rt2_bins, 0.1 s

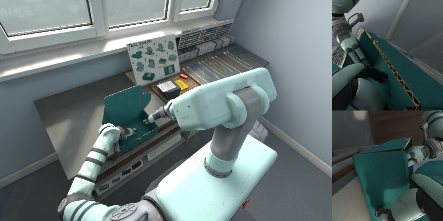R 518 -134 752, 59 4 -81, 0 100 5, 11, tips 15 28 104, 18 52 104, 4 52 104. L 496 18 732, 28 -3 -96, 3 100 -2, 81, tips 13 11 103, 18 -89 104, 3 -90 105. Base. Camera 58 244 1537, 44 -50 -75, -63 -76 14

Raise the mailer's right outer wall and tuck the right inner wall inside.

0 128 128 126 128 128 128 255 128 121 130 128 130 129 128 129 128 128 128 128 128 128 128 0 128 128 128 128 128 128 128 128 128 128 128 128
